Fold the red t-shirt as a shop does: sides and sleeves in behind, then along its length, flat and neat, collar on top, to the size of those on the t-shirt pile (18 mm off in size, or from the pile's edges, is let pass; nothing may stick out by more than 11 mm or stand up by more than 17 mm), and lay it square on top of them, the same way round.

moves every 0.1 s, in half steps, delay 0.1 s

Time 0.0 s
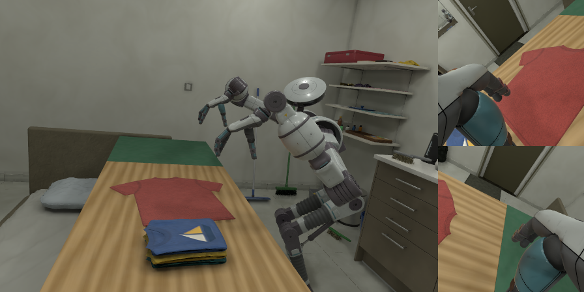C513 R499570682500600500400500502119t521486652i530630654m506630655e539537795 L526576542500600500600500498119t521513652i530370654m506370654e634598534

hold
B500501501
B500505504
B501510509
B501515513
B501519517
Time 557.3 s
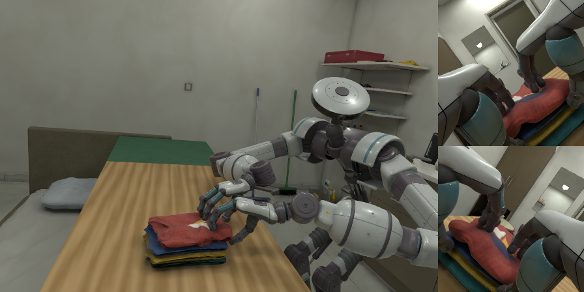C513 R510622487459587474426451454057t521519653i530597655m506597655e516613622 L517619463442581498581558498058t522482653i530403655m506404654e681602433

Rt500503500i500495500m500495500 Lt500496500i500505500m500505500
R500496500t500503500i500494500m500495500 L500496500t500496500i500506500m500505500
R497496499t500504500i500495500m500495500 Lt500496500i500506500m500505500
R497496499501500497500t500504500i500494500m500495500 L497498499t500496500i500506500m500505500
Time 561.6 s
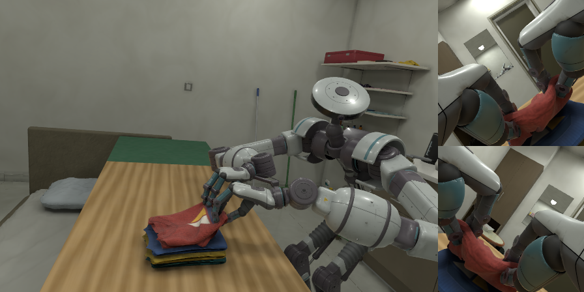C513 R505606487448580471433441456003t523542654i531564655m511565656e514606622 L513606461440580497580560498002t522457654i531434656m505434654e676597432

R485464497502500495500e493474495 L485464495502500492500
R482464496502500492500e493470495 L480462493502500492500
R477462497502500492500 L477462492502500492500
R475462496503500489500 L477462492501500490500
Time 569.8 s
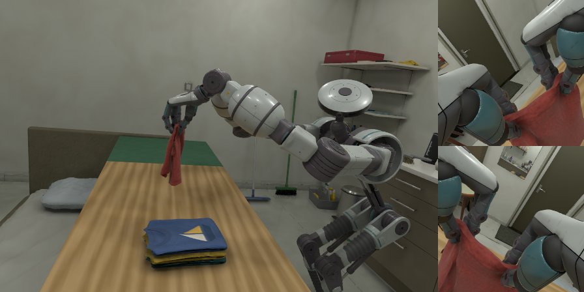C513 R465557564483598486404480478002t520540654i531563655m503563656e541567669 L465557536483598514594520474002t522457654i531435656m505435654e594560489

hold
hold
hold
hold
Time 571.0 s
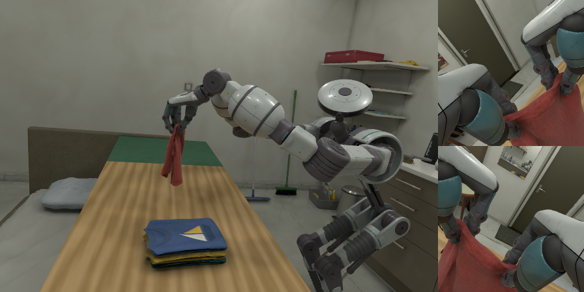C513 R465557564483598486405480478002t520540654i531563655m503563656e541567670 L465557536483598514595520474002t522457654i531435656m505435654e595560489

R519502517501496497500 L522504515499498498500
R523502519 L524502518
R526502522501498497500 L528502521501496497500
R528504525501496497500 L533504522
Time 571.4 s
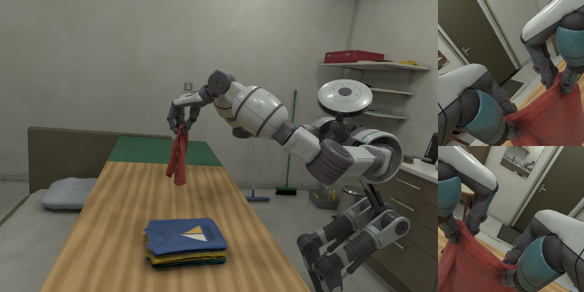C513 R469558568484598486405481476002t520540654i531563655m503563656e541569674 L469558539484598514595519476002t522457654i531435656m505435654e597561487

R530506529501496497500 L537504525501496497500
R535506529500496496500 L539506528500496496500
R537506529500496496500 L542506529500496496500e515498487
R539506533502496495500 L545506530500496496500e520494482
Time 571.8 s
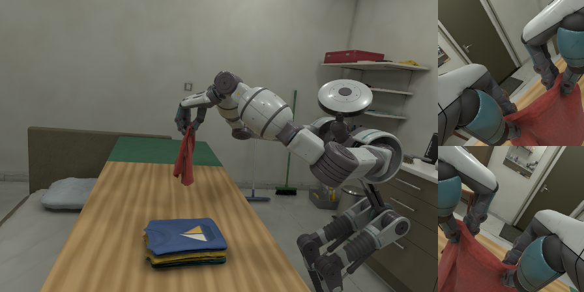C513 R476559573486598486405482474002t520540654i531563655m503563656e541573680 L476559544485598513596518479002t522457654i531435656m505435654e599562484

R542506534502494495500e504510544 L548504532500496496500
R546510536502494495500 L552510535499496494500
R546502536500494496500 L552502535502496495500
R551512538501494493500 L557510536501496493500
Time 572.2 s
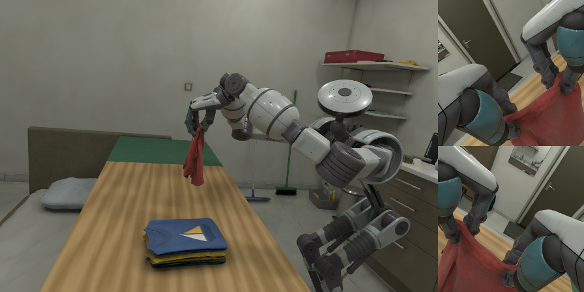C513 R484560580488598485406484470002t521540654i531563655m503563656e542575689 L486560551487598512597515482002t522457654i531435656m505435654e603560480

R550510536502496492500 L556510535501496493500
R550510536502496492500 L557510536501494493500
R551510538502494495500 L557510536501494493500
R552508539502494495500 L558508538501496493500
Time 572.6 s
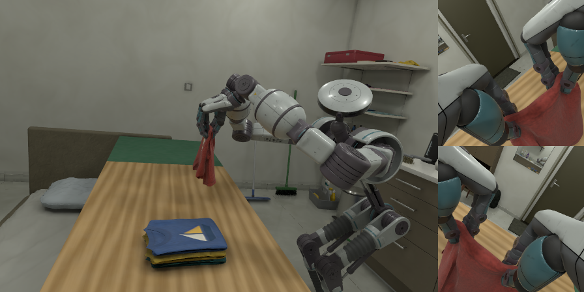C513 R495563587493599485406488467002t521540654i531563655m503563656e543579696 L497563559490599513598511486002t522457654i531435656m505435654e606561478

R550510540502494492500e510510542 L559508540501496493500
R550508539502494492500 L557508539501494493500
R550508539502494492500 L556510537501494493500e503492498
R549508537502494492500 L556510537501494493500e503490498
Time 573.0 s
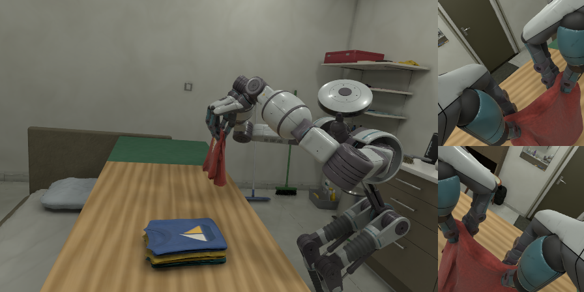C513 R505565595497599486407492463002t521540654i531563655m503563656e545582705 L509565567494599513599508490002t522457654i531435656m505435654e607561477

R549512537502494492500 L556510535501496493500e505488497
R548510532502494492500e514496545 L553510532502496492500
R546510529502496492500e516480553 L551510529502496492500
R546510524502496492500e514484545 L551510524501498493500
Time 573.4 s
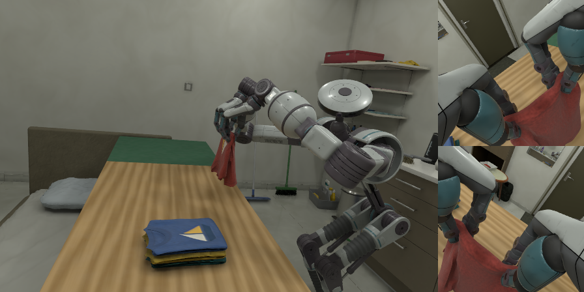C513 R515567602502599487409496459002t521540655i531563655m503563655e548583712 L521567574497599514600504494002t522457654i531435656m505435654e608559477

R544510521501498493500e512498533 L548510519501500493500
R541512516501498493500e511488528 L545512514500500491500
R539512512502498492500e513476534 L541514511501500493500
R536512512502500492500e510478526 L538514511501500493500
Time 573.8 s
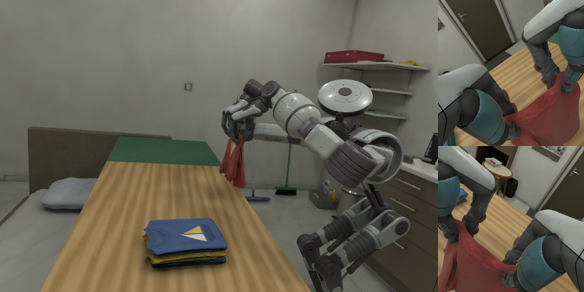C513 R525569607506599487409500457002t521540655i531563655m503562655e551581720 L530569579501599514600499496002t522457654i531435656m505435654e609559476

R535512510 L535512510501500493500
R530514508502500495500 L530512508501500493500
R526512509502500495500 L525512507502500495500
R520510507502500495500 L521512504
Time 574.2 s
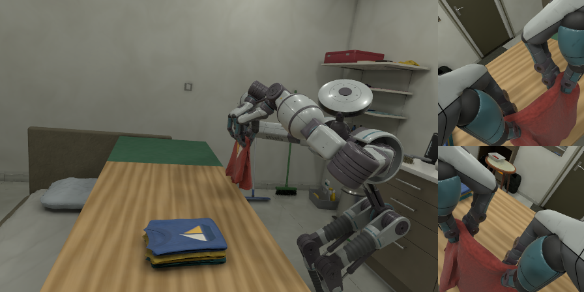C513 R532572609510599488410504457002t521540655i530563655m503562655e552579725 L538572581505599515600496496002t522457654i531435656m505435654e610559475

R516506505 L518508504500502496500
R508504502 L510504501
hold
hold
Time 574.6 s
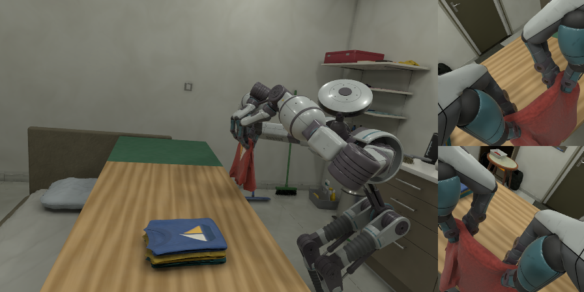C513 R536574610512599489410506458002t521540655i530563655m503562655e553580726 L542573582507599515600493496002t522457654i531435656m505435654e611560475

hold
hold
hold
hold
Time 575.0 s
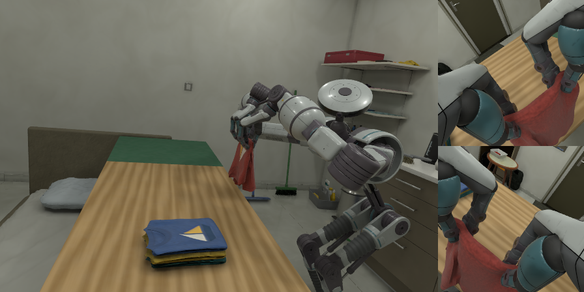C513 R536574610512599489410506458002t521540655i530563655m503562655e553580726 L542574582507599515600493496002t522457654i531435656m505435654e611560475

hold
hold
hold
hold
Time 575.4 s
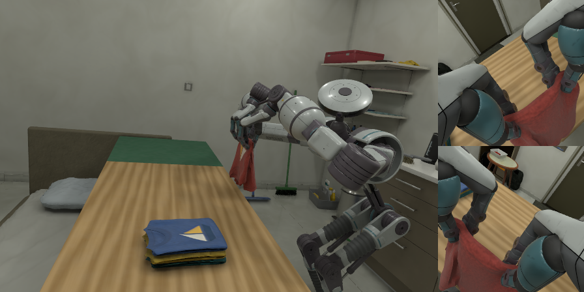C513 R536574610512599489410506458002t521540655i530563655m503562655e553580726 L542574582507599515600493496002t522457654i531435656m505435654e611560475

hold
hold
hold
hold
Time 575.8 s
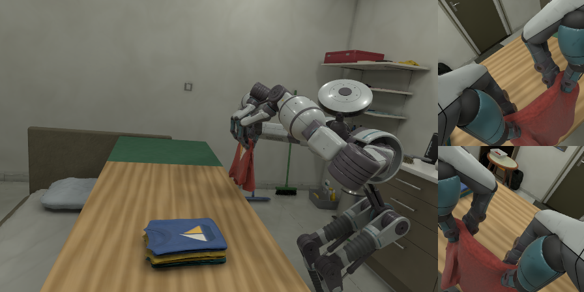C513 R536574610512599489410506458002t521540655i530563655m503562655e553580726 L542574582507599515600493496002t522457654i531435656m505435654e611560475

hold
hold
hold
hold
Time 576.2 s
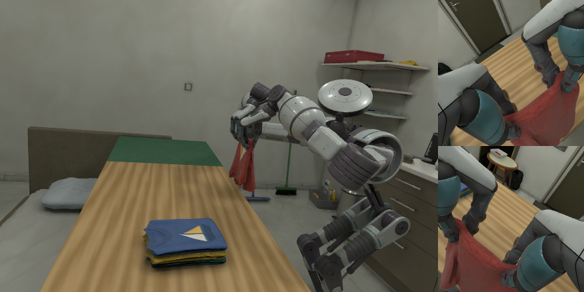C513 R536574610512599489410506458002t521540655i530563655m503562655e553580726 L542574582507599515600493496002t522457654i531435656m505435654e611560475

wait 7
R503498501501500497500 L504500500501500497500
R508498502502500495500 L510500501502500495500
R515498503502500492500e500488504 L514500501501500493500
R518500504501500490500e504480511 L517498502502500492500
R521500504501500490500e505476513 L523498503503500489500
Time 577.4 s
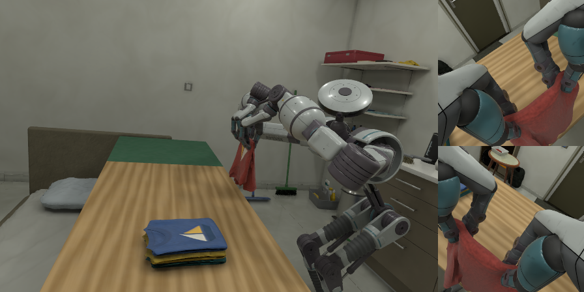C513 R538574610516598489410510458002t521540655i530563655m503562655e553579726 L543574582510598516599490496002t522457654i531435656m505435654e611560475

R524500505503500489500e504478516 L525500504502500487500
R525502504504500486500e501484506 L526502506502500487500
R525502504503500485500e505478513 L526504506501502486500
R526504506503500485500e508472518 L528504505503502485500
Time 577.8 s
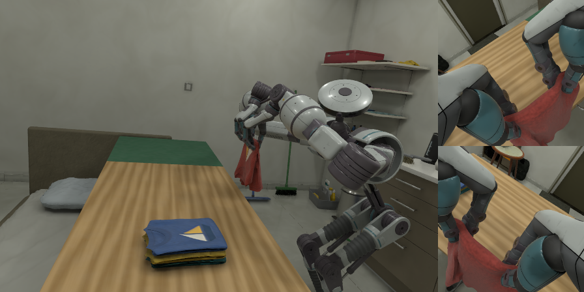C513 R543574611523597491411517458002t521540655i530562655m503562655e554575728 L549574583517597518598483496002t522457654i531435656m505435654e611559475

R529504507503500485500e507478517 L528506505503500485500
R526506506504500486500e502494508 L528506505503500485500
R525508504504500486500e500502504 L525508504503500485500
R524514505504500486500 L524516502503502485500
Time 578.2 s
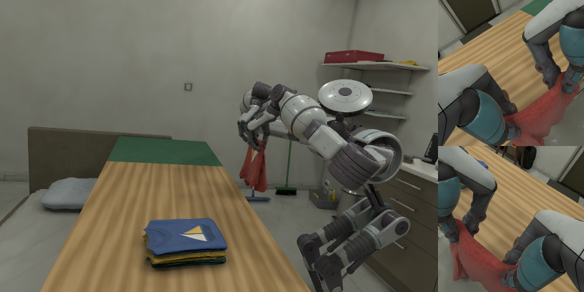C513 R549575613532594492413526458002t521540655i530562655m503562655e555571730 L555575584527594519596474496002t522457654i531435656m505435654e610560475

R523522503503500485500 L523522503502502487500
R520530503502500487500 L521530504502500487500
R518536504503498489500m504487493 L518536504502500487500
R514538504501498490500 L514538501501500490500
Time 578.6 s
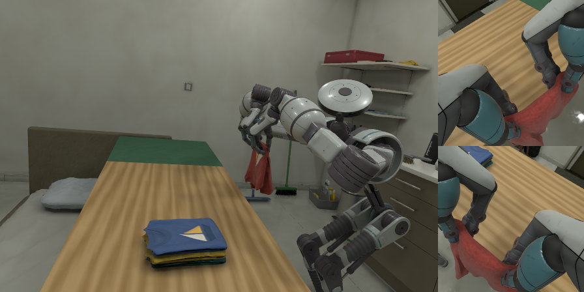C513 R554579614541591494416535459002t521540655i530562655m503562655e555574731 L560579585535591521594465495002t522457654i531435656m505435654e611562474

R508538502501500493500 L510536501501502493500
R503536501502500495500 L505534502502502495500
R503530501 L503532501
R500528500501500497500 L502528499501500497500
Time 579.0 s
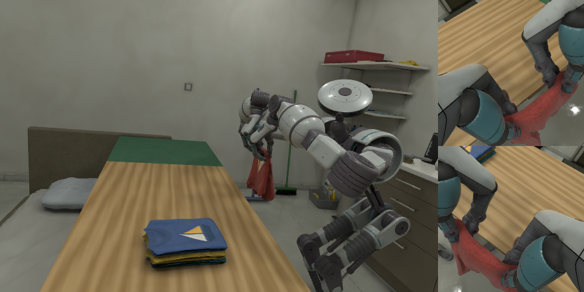C513 R557587614545589495418540459002t521540655i530562655m504563656e556578732 L562587586540589522592460494002t522457654i531435656m505435654e611566474

R500526500 L502524499
R498520501 L500520500
R498514501 L500516500
R500508500 Le504500495
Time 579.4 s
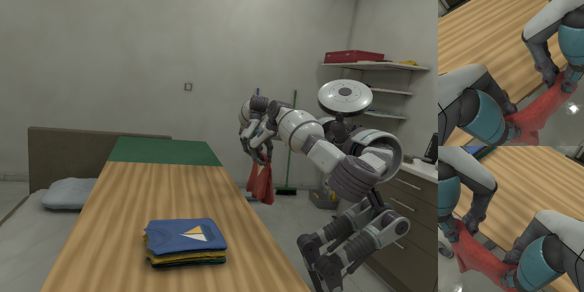C513 R557592614546589496418541459002t521540655i530562655m504563656e557581733 L563592586541589522591459494002t522457654i531435656m505435654e612569473

L499502498
hold
R497498499
hold
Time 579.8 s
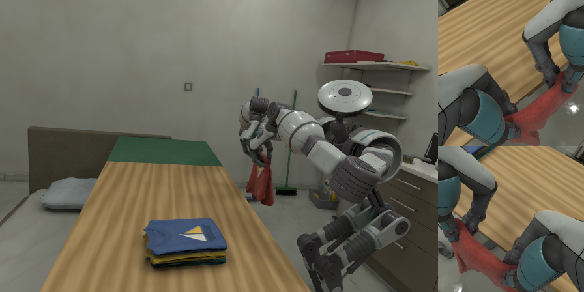C513 R557593614546589495418541459002t521540655i530562655m504563656e557582733 L563593586541589522591459494002t522457654i531435656m505435654e612569473

hold
hold
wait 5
L500500500
R498506501 L500506500
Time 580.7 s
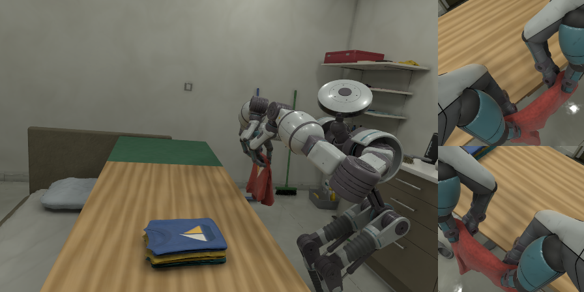C513 R557593614546589495418541459002t521540655i530562655m504563656e557582733 L563593586541589522591459494002t522457654i531435656m505435654e612569473

R498512501 L498512501
R498518501 L497518499
R499520498 L499520498
R499526498501500497500e505508509 L499524498
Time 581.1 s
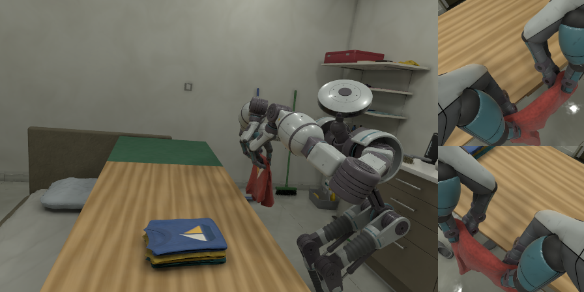C513 R557595614546589495418541459002t521540655i530562655m504563656e557583734 L563595586541589522591459494002t522457654i531435656m505435654e612570472

R497528499 L500528500501500497500
R496530500 L498532501
R496534500 L497534499
R497536499 L496536498
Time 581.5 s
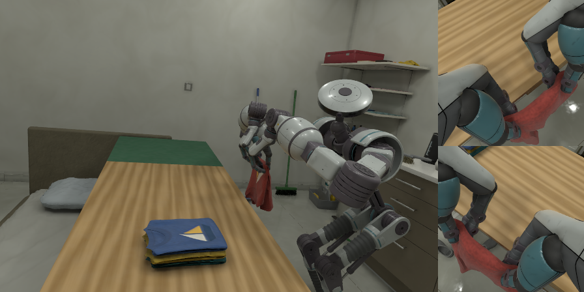C513 R557601614547588496419542459002t521540655i530562655m504563656e558585735 L563601586542588522591458494002t522457654i531435656m505435654e613573472

R496536500 L496536498
R495538498 L495536498
R493538499 L495538498e507514496
R493540499501500497500 L495540498501500497500e505514497
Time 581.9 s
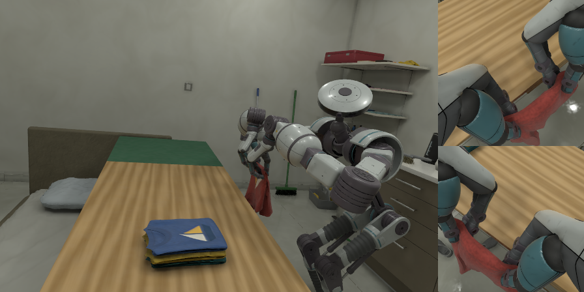C513 R556608614547588496419542459002t521540655i530562655m504563656e560589736 L562608586542588522591458494002t522457654i531435656m505435654e614577472

R490538499 L492538498e505516497
R482540496501500497500 L484540495501502497500e502522499
R474540494501500497500 L474540494501502497500e498520504
R464540493501500497500 L464540493502500495500e494520506
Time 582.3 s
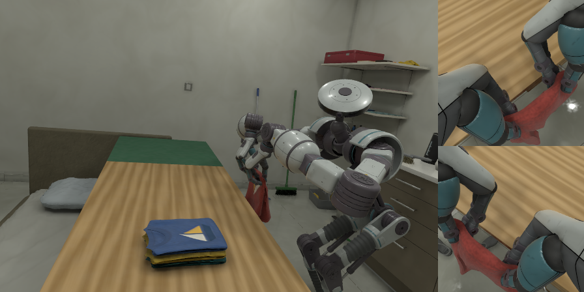C513 R555616614549587496419543459002t521540655i530562655m504563656e561593737 L560616585543587522590457494002t522457654i531435656m505435654e615581471

R454536492501500497500 L456536491
R449532492501500497500 L450532489501500497500
R447526491 L448526490
R444520490 L446520489
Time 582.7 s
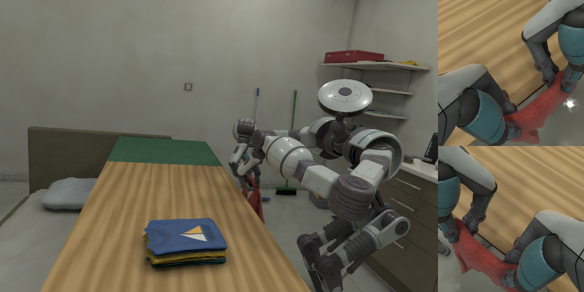C513 R547624612551586497421545459002t521540655i530562655m504563656e561597735 L553624584546586523589454494002t522457654i531435656m505435654e613585473

R444516490500500500500 L446516489
R442514491 L442512487
R441510490e489498481 L440510488e480500514
R439510489e488496479 L438510487e478498515
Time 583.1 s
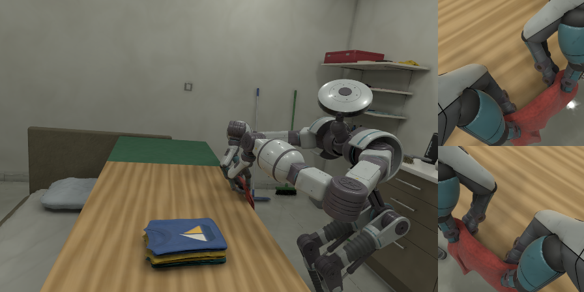C513 R536627610552586497421546460002t521540655i530562655m504563656e559599731 L542627581546586523589454494002t522457654i531435656m505435654e609587476

R436508488e486496476 L438508487e478500517
R436506488e485498474 L438506487e479502519
R436506488e487498473 L438506487e477500520
R437506490e487498473 L439506486e477500520
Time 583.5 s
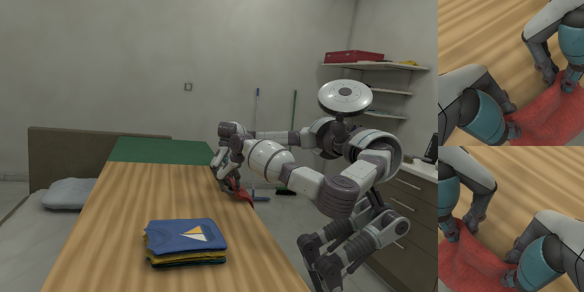C513 R524629608552585497421546459002t521540655i530562655m504563656e556598726 L530629579546586523589454494002t522457654i531435656m505435654e605587480

R439506489e487498473 L440506488e477500520
R441506490e487498473 L442506487
R443504489e487496473 L443504489
R444504490e489498472 L446504489
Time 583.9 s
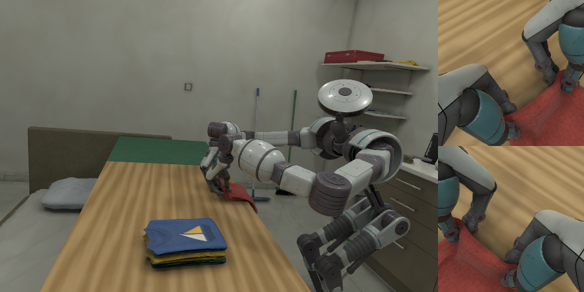C513 R512630605552585496421546459002t521540655i530562655m504563656e553598720 L518630577546586523589454494002t522457654i531435656m505435654e600587484

R445504492e489494472 L446504489
R448504490 L447502488
R448504490 L450504489
R451504491 L453504490
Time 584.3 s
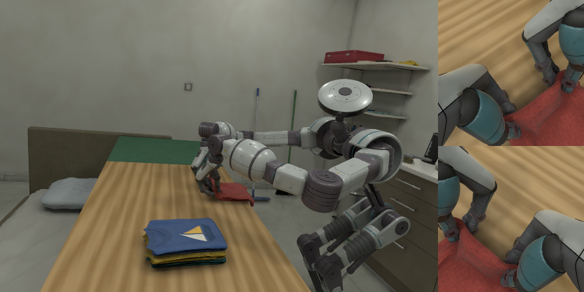C513 R501631603552585497421546459002t521540655i530562655m504563656e551597714 L507631575546586523589454494002t522457654i531435656m505435654e595586489

R452502493 L453502490
R457502492 L456500491
R459500493 L458500491
R462500494 L463502491
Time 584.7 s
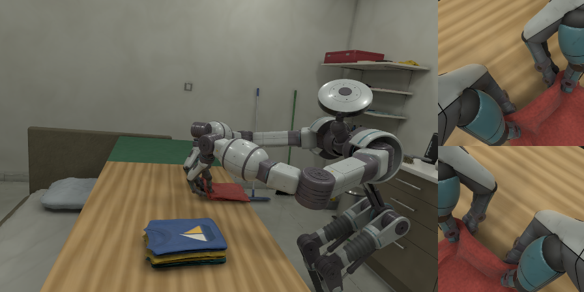C513 R492631601552585497421546459002t521540655i530562655m504563656e548596708 L498631573546586523589454494002t522457654i531435656m505435654e591587494

R464500493 L466500492
R467502494 L468500493
R470500496 L469500494e487494517
R475500496 L474500494e487492514
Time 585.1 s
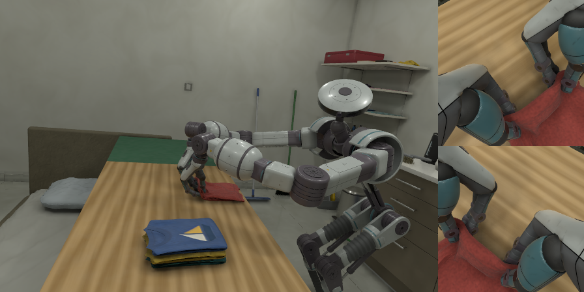C513 R485632600552586497421546459002t521540655i530562655m504563656e547595702 L491632571546586523589454494002t522457654i531435656m505435654e587586498

R477500497e495490487 L478498494e491492512
R480500497e496490489 L481500495
R483498498e497492490 L484500495
R490500499e499498494
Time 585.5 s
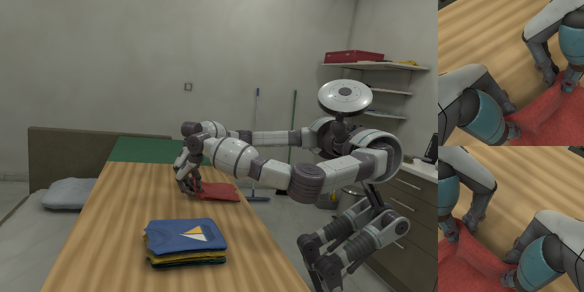C513 R481632599552586496421546459002t521540655i530562655m504563656e546594699 L487631570546586523589454494002t522457654i531435656m505435654e585585501

Re499498498 L495500498
hold
hold
hold
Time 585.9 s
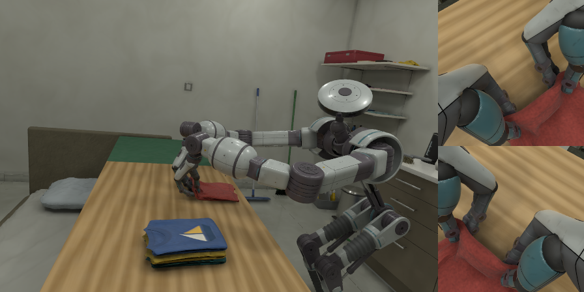C513 R480632599551586496421546460002t521540655i530562655m504563656e545593699 L486632570546586523589454494002t522457654i531435656m505435654e584585502

hold
R493500499 L495500496
R487502498 L491500496
R482502496 L484502495
R478502498 L478502494
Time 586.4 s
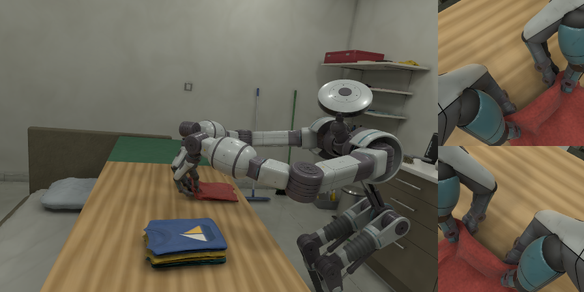C513 R479632598551586496421546459002t521540655i530562655m504563656e545593698 L485632570546586523589454494002t522457654i531435656m505435654e584585502

R476502498 L475502493
R476502498 L478502494
R480502497 L481502495
R486502499 L485502495
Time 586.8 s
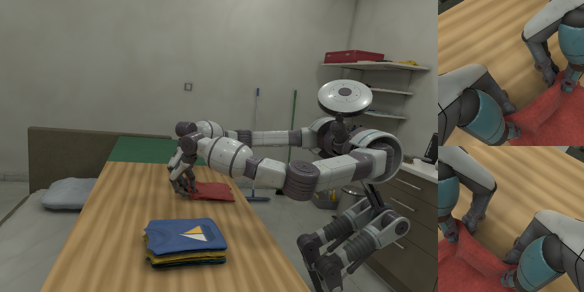C513 R474632598552586496421546459002t521540655i530562655m504563656e544593694 L480632569546586523589454494002t522457654i531435656m505435654e582585505

L491500496
hold
hold
hold
hold
